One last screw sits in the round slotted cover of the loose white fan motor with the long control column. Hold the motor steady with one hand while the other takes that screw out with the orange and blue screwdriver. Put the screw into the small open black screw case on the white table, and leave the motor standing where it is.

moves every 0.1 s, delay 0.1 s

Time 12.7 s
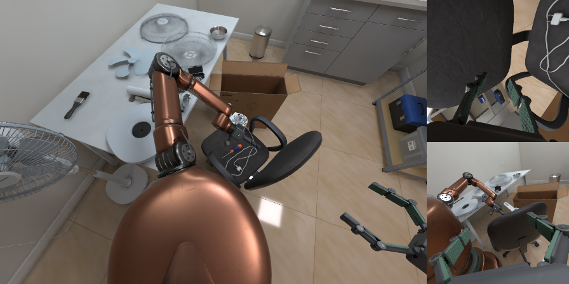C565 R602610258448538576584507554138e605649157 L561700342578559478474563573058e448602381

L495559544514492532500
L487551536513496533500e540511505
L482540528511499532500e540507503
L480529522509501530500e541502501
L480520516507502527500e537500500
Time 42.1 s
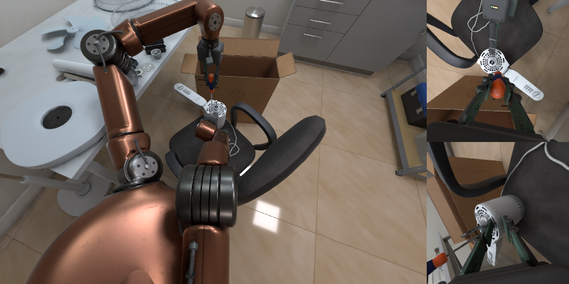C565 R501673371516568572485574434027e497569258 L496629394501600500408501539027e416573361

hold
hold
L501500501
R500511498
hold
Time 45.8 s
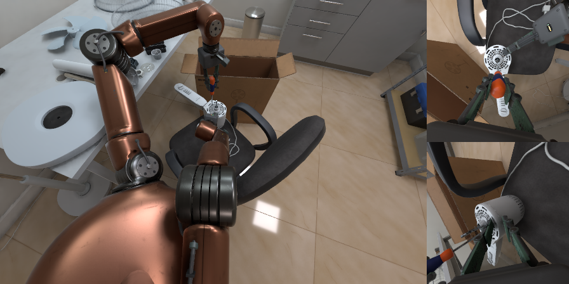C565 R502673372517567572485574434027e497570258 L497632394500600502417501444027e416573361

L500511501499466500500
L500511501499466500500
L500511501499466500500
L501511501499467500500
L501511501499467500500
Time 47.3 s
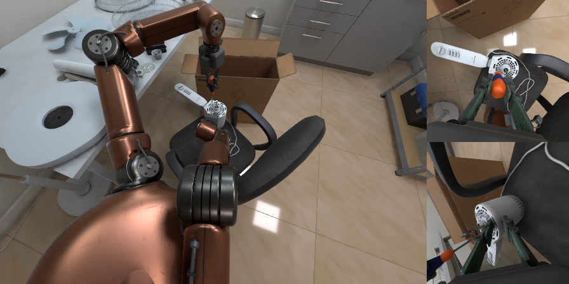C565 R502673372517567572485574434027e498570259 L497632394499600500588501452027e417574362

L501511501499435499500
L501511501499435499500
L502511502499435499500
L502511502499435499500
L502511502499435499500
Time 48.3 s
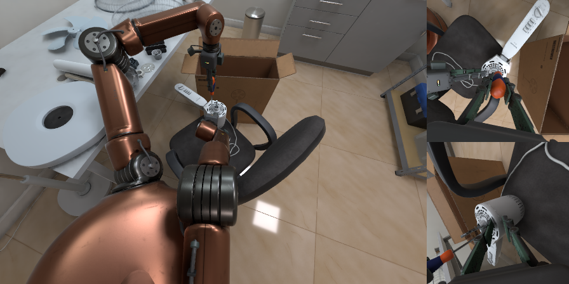C565 R502673372516567572485574434027e498570259 L497632394500600500527500596027e417571361

hold
hold
hold
L501510502
L502504502500503500500
L502498502500509500500
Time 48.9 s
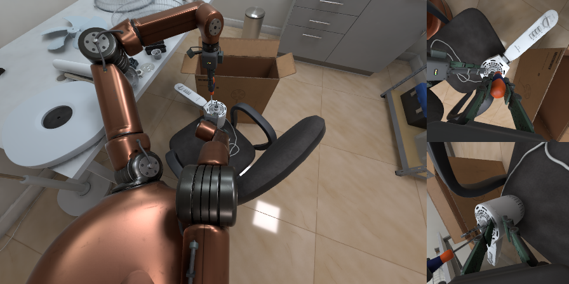C565 R502673372517567572485574434027e497570258 L497632394501600500514500599027e416572361

L502496501500519499500
L500496501500528499500
R499512498 L500498500500542500500
L500501501501555501500
L501501501501563501500
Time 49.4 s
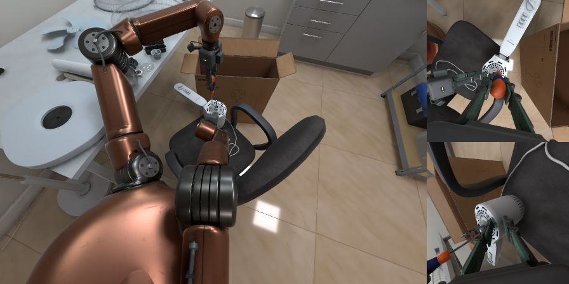C565 R502673371516568572485574434027e497569258 L497631394501600499554500584027e416572360

L501500500500565500500
L501500500500565500500
L500501500500566500500
L500501500501566500500
L500501500501566501500
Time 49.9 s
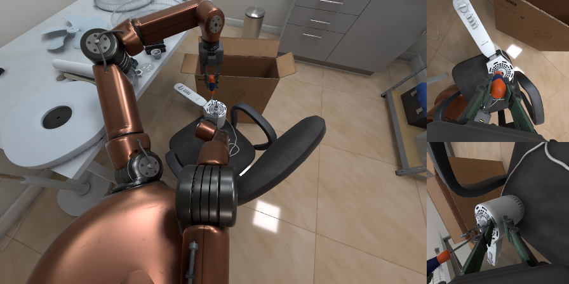C565 R502673371516568572485574434027e497569258 L497631394500600500599500487027e417572361

L500501501501565501500
L501501501500565501500
L500501501500566500500
L500501500500566500500
L500501500500566500500
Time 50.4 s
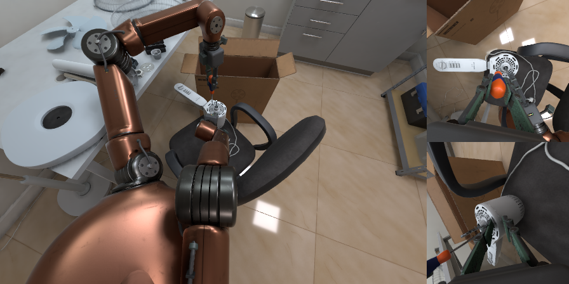C565 R502673371516568572485574434027e497569258 L497631394499600500549501413027e417573361

L501501500500565501500e500504502
L501501501501566501500
L501500501501566500500
L500500500500566500500
L500500500500565501500
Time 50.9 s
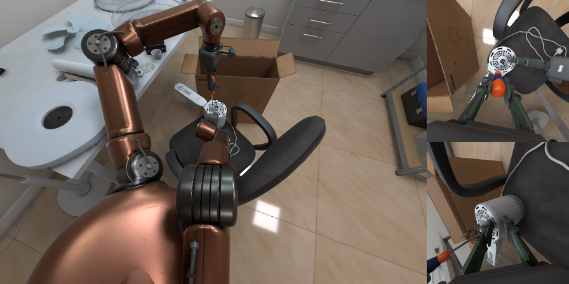C565 R502673371517568572485574434027e497569258 L497631394500600502450501414027e417573361

L500501500500565501500
L500501501500566500500
L500501501500566500500
L500501501501564500500
L501502500501554500500
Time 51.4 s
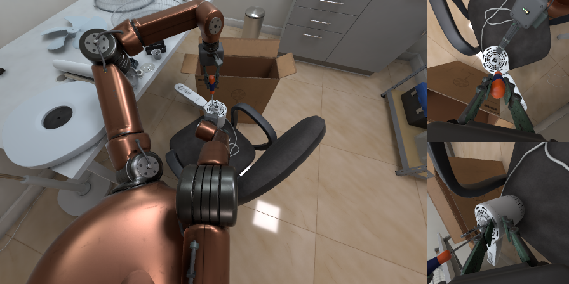C565 R502673371517568572485574434027e497569258 L497631394501600501400501509027e416572361

L501502500500541501500
L500503500500524501500
L500504501
R499511498 L500508501500503500500
L500510500500498500500
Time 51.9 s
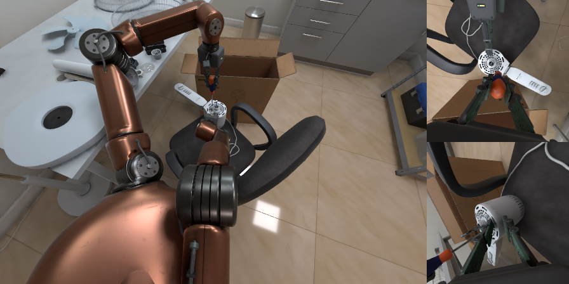C565 R502673371517568572485574434027e497569258 L497632394501600501411500546027e416572361

L500511500500488500500
R499512498 L501512500499475500500e499504501
L501512501499458500500
L501512501499444500500
L501512501499435499500
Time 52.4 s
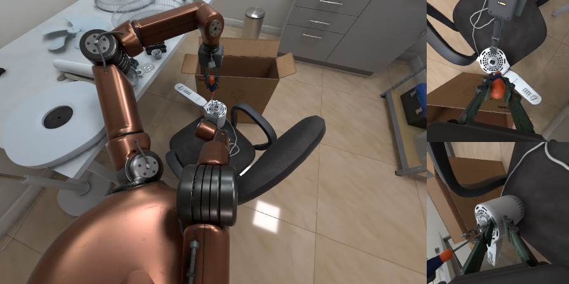C565 R502673372517568572485574434027e497570258 L497632394500600502400500503027e416573361

L500512501499432499500
R499513498 L501512501499431499500
L501512501499431499500
L501512501499431499500
L501512501499431499500
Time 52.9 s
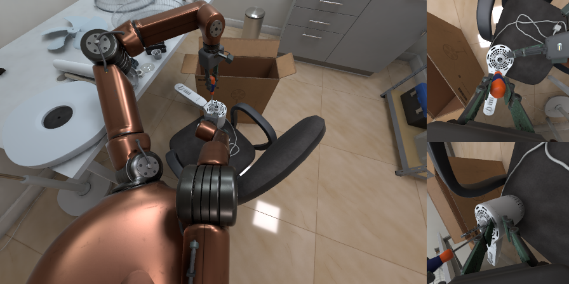C565 R502673372517567572485574434027e497570258 L497632394499600502439501421027e417573361

L502512501499431499500
L502512501499431499500
L502512501499431498500
L501512502499431498500
L501512502499431498500e497500499
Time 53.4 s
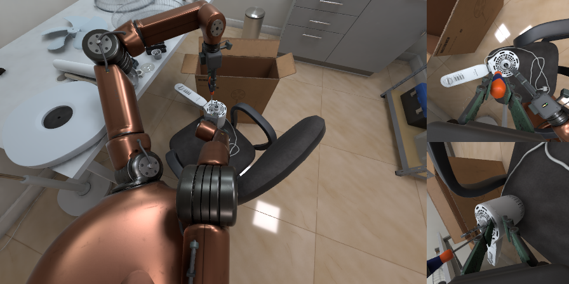C565 R502673372517567572485574434027e497570258 L497632394498600501539502408027e418573362

L502512502499431499500
L502512501500431499500
L502512501500431499500
L501512502500431499500
L502512502500431499500
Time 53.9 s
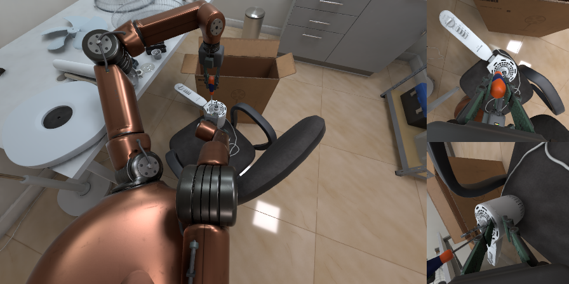C565 R502673372517567572485574434027e497570259 L497632394499600500600501498027e417573362

L502512502500431499500
L501512502500431499500
L501512502500431499500
L501512502500433499500
L501512502500442499500e498499499
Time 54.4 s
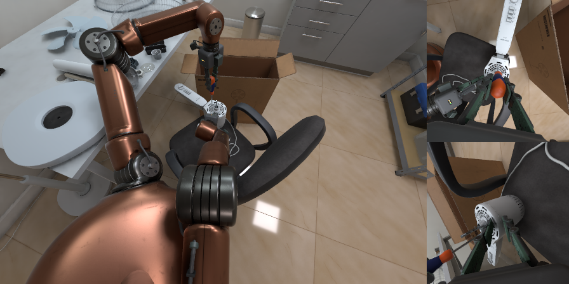C565 R502673372516567572485574434027e497570258 L497632394500600500551500586027e417572361

L501512502500455499500e498499499
L501512502500473500500
hold
hold
hold
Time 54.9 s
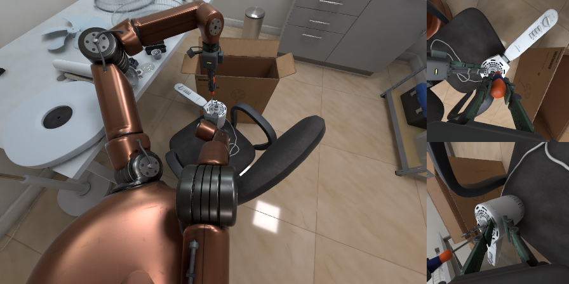C565 R502673372516567572485574434027e497570258 L497632394501600500514500599027e416572361

L501504502500503500500
L501498502500509500500
L501496502500518500500
R499512498 L500496501500528500500
L500498501500542500500
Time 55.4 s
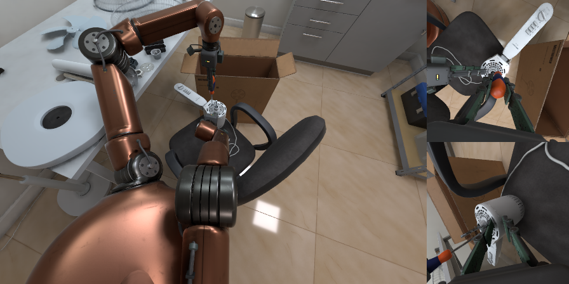C565 R502673371516567572485574434027e497569258 L497630393501600500534500594027e416572360

L500501501500555500500
L501501501500562500500
L501501500501565500500
L501501500501566500500
L500501500501566501500
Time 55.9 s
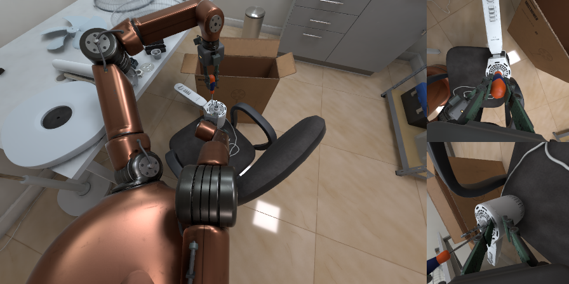C565 R502673371517567572485574434027e497569258 L497630394501600499592500538027e417572361

L500501500500566501500
L500501500500565501500
L500501500500565500500
L500501501501566500500
L500501501501566500500
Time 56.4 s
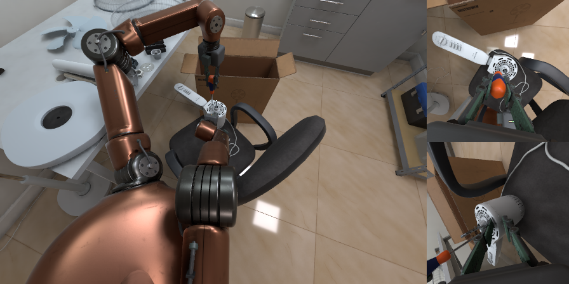C565 R502673371517567572485574434027e497569258 L497630394500600500580500440027e417573361

L500501501501566501500
L500501500500565501500
L501501500500566501500e500504502
L501501500500566500500
L501500501500566500500
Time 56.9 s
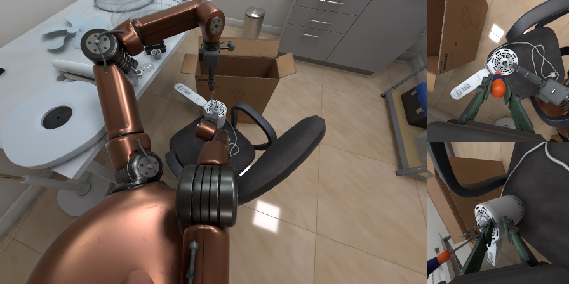C565 R502673371517567572485574434027e497569258 L497631394500600501478501402027e417573361

L500500501500565500500
L500500500500565501500
L500501500501566501500
L501501500501566500500
L501501501500566500500
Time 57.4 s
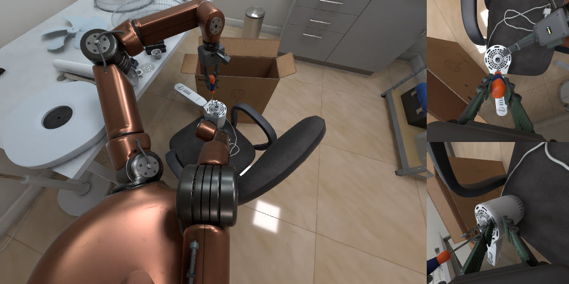C565 R502673371517567572485574434027e497569258 L497631394500600502405501469027e416572361

L501500501500564500500
L500501501500554501500
L500502500501541501500
R499511498 L500504500500524500500
L501505500500511500500
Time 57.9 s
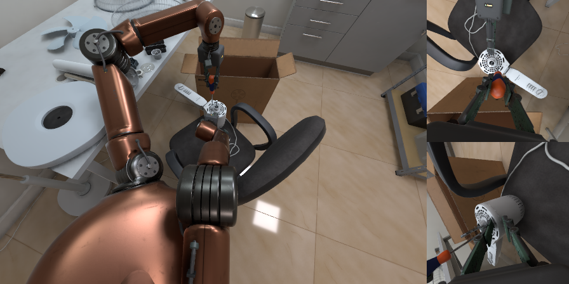C565 R502673371517567572485574434027e497569258 L497631394501600501409500541027e416572361

L500508501
L500511500500498500500
L500512500500488500500
R499512498 L500513501500475500500
L501513501499457500500e501504502
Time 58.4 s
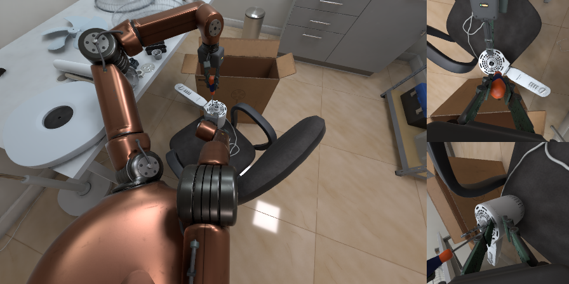C565 R502673372517568572485574434027e498570259 L497632394502600502408501539027e416572361

R499513498 L500513502499443500500
L500513501499435500500
L500513501499433500500
L500513501499432500500
L500513501498432500500
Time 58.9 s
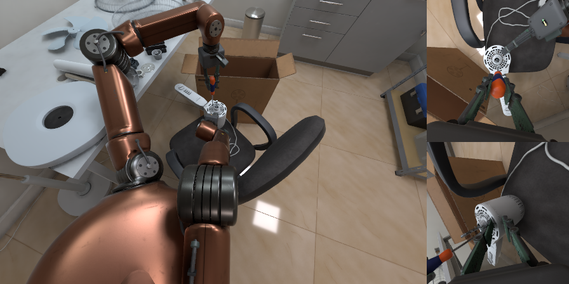C565 R502673372517567572485574434027e498570259 L497632394501600502418502443027e417573361

L500513501498432500500
L500513501499432500500
L500513501499432500500
L500513501499432500500
L500513501498432500500
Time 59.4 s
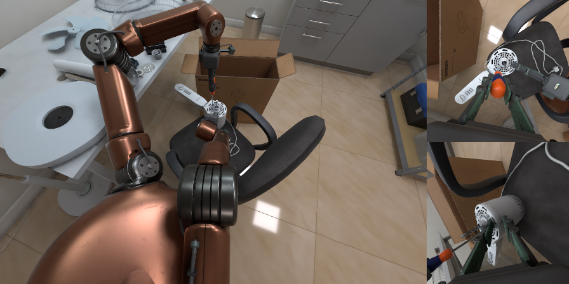C565 R502673372516567572485574434027e498570259 L497632394500600502509502400027e417573361

L500513501498431500500
L500513501498431500500e501504502
L500512501499432500500
L500512501499432501500
L500512501499432501500
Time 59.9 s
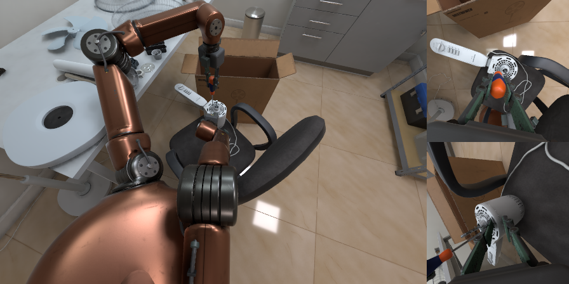C565 R502673372516567572485574434027e498570259 L497632394500600501586500449027e417573361

L500512502498432500500
L500512502498432500500
L500512501498432500500
L500512501499432501500
L500512501499432501500
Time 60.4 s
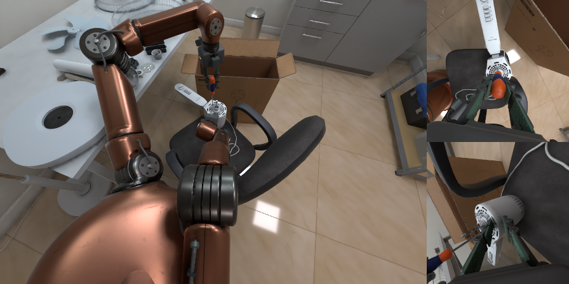C565 R502673372516567572485574434027e498570259 L497632394501600500587499550027e417572361

L500512501498433500500
L500512501498443500500
L500512501499456500500
L500512501499474501500
hold
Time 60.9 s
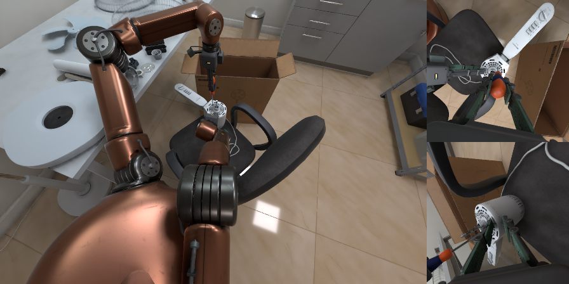C565 R502673372517567572485574434027e498570259 L497632394502600501518499598027e416571360

hold
hold
L500505501
L500498501499500501500
L499496501499504501500
L499494500500510501500
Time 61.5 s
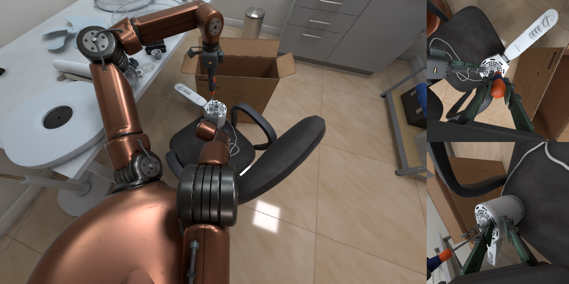C565 R502673372516567572485574434027e497569258 L497632394501600500513500599027e416571360

R499512498 L500496500500519500500e500504502
L501499500500528500500
L501501501500542500500
L500501501501555501500
L500501501501563501500
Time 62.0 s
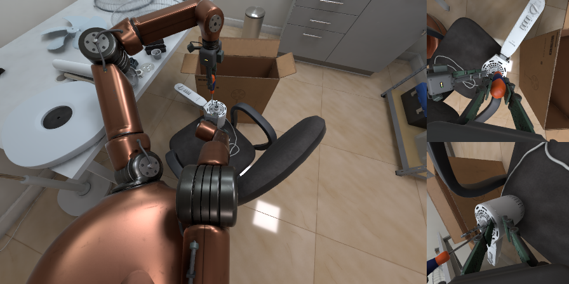C565 R502673371517568572485574434027e497569258 L497630394501600500554500584027e417572361

L500501500500565501500
L501501500500565500500
L501501500500566500500
L500501500500566500500
L500501500501566501500
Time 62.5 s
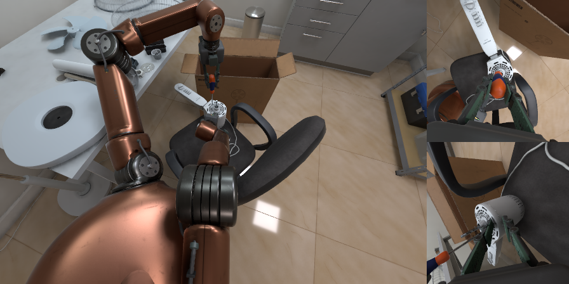C565 R502673371517568572485574434027e497569258 L497630394500600499600500498027e417573361

L500501501501565501500
L501501501501566500500
L500501501500566500500
L500501500500566500500
L500501500500565501500
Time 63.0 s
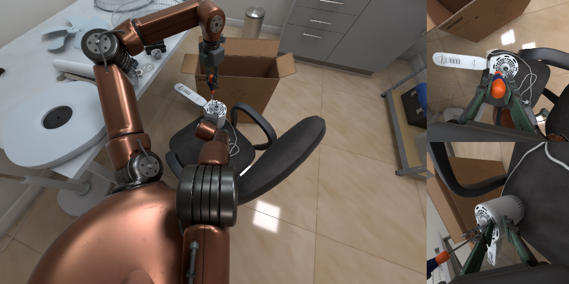C565 R502673371517568572485574434027e497569258 L497630394500600500549501413027e417572361

L500501500501565501500
L501500501500566501500e499504501
L500500501500566500500
L501500501500566500500
R499511498 L500501500501565500500
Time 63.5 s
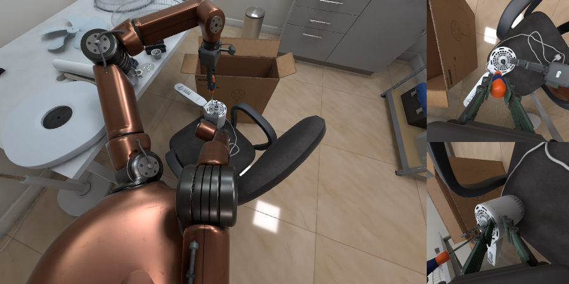C565 R502673371517568572485574434027e497569258 L497630394500600501450501414027e416573361

L501501500501566501500
L500501500500566501500
L500500501500566501500
L500500500500563500500
L500500500500554500500
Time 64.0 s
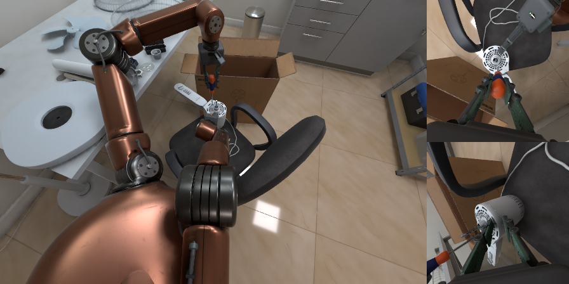C565 R502673371517568572485574434027e497569258 L497630394501600501401501489027e416572360

L501501500500541500500
L501501501500524500500
hold
L500500500500503500500
L500500500
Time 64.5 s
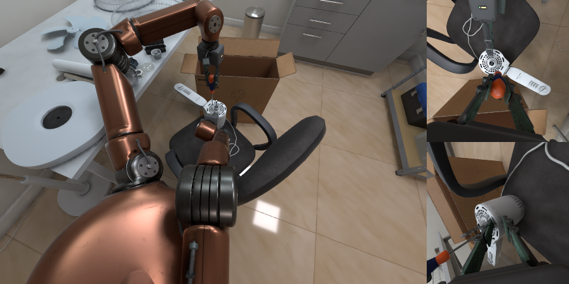C565 R502673371517568572485574434027e497569258 L497630394501600501411501545027e416572360

hold
hold
L499503500
L498505500
L498506500
L500506500
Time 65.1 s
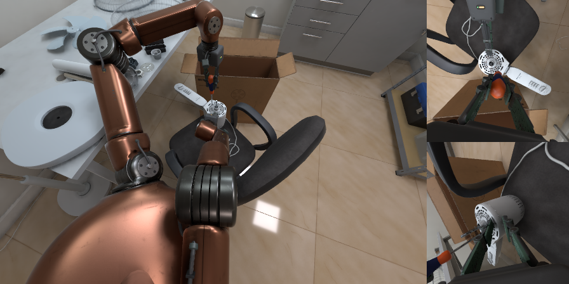C565 R502673371517568572485574434027e497569258 L496631394501600501411501546027e416572360

L501507500
L501508500
L500501501
R499512498
hold
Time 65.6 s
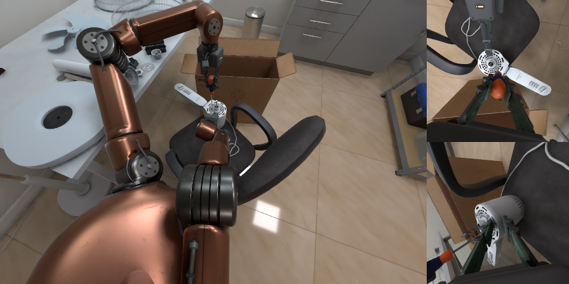C565 R502673371517568572485574434027e497569258 L496632394501600501411501546027e415571360

L501501500
hold
hold
L501500500
L501500500500500501500
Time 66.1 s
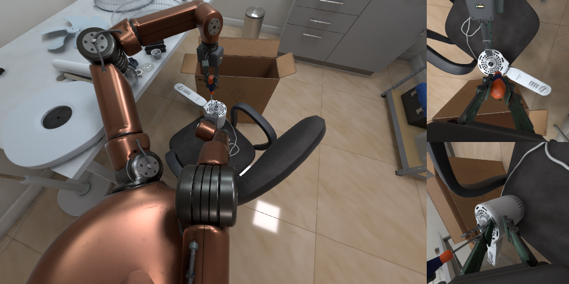C565 R502673371517568572485574434027e497569258 L496632394501600501411501546027e415571360

L501503500
L501508500
L500510501
L500513501500498500500
L500513501499488500500
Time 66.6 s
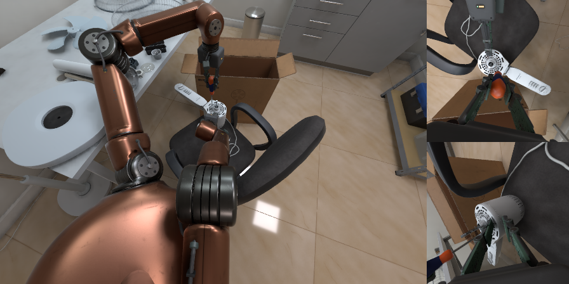C565 R502673372517567572485574434027e497570258 L497632394501600501411500545027e416572361

L500513501499477500500
L500513501499469500500
R499513498 L500513501499467500500
L500513501499466500500
L500513501499466500500
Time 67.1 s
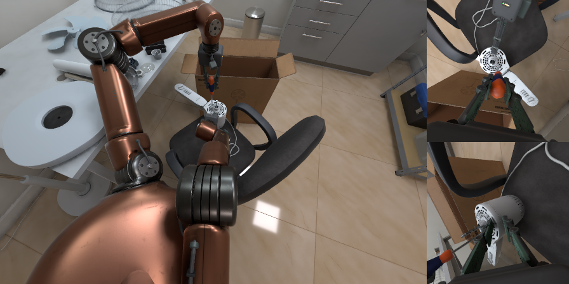C565 R502673372517567572485574434027e497570259 L497632394501600502400501505027e416572361

L500513501499465500500
L500513501499465500500
L500513502499465500500
L500513502499466500500
L501513502499466500500
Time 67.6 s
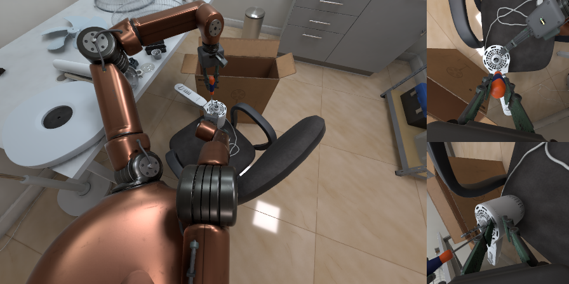C565 R502673372517567572485574434027e497570259 L497632394500600502411501454027e416571361

L501513501499466500500
L501513501499465500500
L500513501499465500500
L500513501499465500500
L500513501499465500500
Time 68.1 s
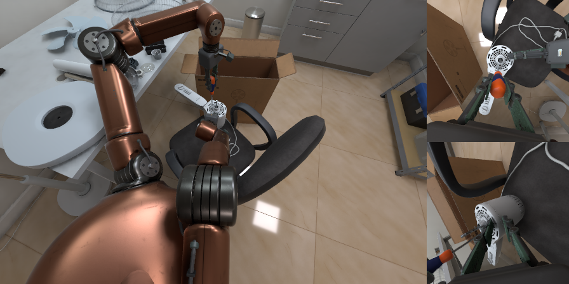C565 R502673372517567572485574434027e497570259 L497632394500600502446501416027e417571361

L500513501499465500500
L500513502499466500500e500504502
L500513502499466500500
L501513502499465500500
L500513501499456500500
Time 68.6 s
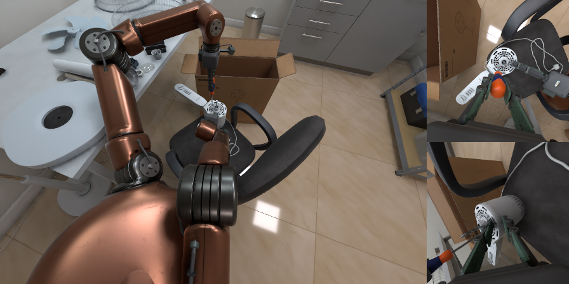C565 R502673372517567572485574434027e498570258 L497632394499600501490501401027e417572361

L500513501499446500500
L500513501499438500500
L500513502499436500500
L501513502499435500500
L500513502499435500500
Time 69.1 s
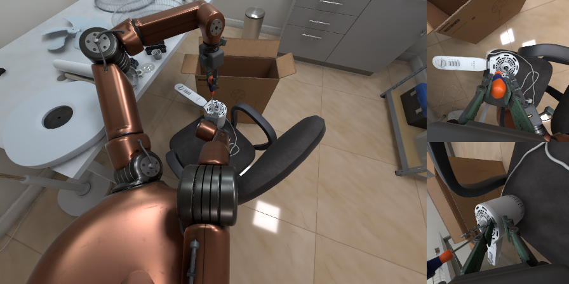C565 R502673372517567572485574434027e498570259 L497632394499600501568501427027e417572361

L500513501499435500500
L500513501499435500500
L500513501499435500500
L500513502499435500500e500502501
L501513502499436500500e500502501
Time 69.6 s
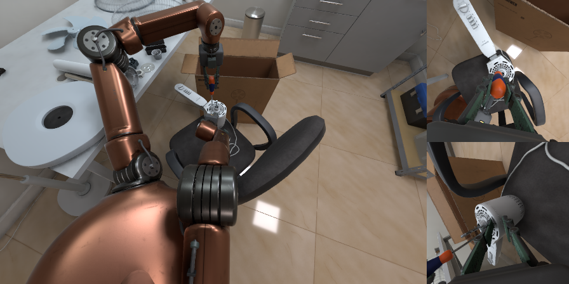C565 R502673372517567572485574434027e498570259 L497632394500600500596500527027e417570360

L501513502499436500500
L500513501499435500500
L500513501499437500500
L500513501499446500500
L500513502499459500500
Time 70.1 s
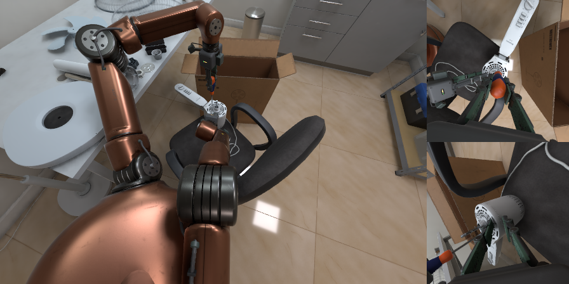C565 R502673372517567572485574434027e498570259 L497632394501600500541499591027e417569360

L500513502499475500500
hold
hold
hold
L500505501499503501500
